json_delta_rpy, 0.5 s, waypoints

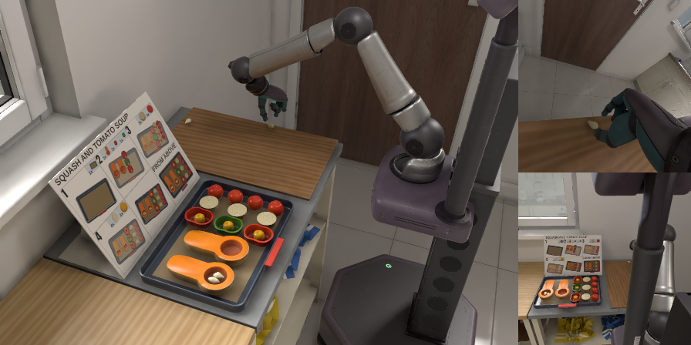R 541 -139 61, 0 0 -100, -56 -83 0, 15, tips 15 26 125, 15 68 126, 6 44 74, -10 40 66, -21 40 59. Base. Camera 33 1331 1080, 27 -73 -63, -93 -36 1

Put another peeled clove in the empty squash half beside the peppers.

{"arm": {"position": {"x": -0.7, "y": -0.2, "z": -31.8}, "rotation": {"roll": 0.0, "pitch": 0.0, "yaw": 0.3}, "thumb": {"thumb_x": 0.2, "thumb_y": -0.1, "thumb_z": 0.0}, "index": {"index_x": -0.1, "index_y": 0.3, "index_z": 0.0}, "middle": {"middle_x": -0.1, "middle_y": -0.1, "middle_z": -0.5}, "ring": {"ring_x": 0.0, "ring_y": 0.0, "ring_z": -0.5}, "little": {"little_x": 0.7, "little_y": 0.1, "little_z": -0.7}}, "base": {"forward": 0.0, "left": -0.2, "turn_left": 0.0}}
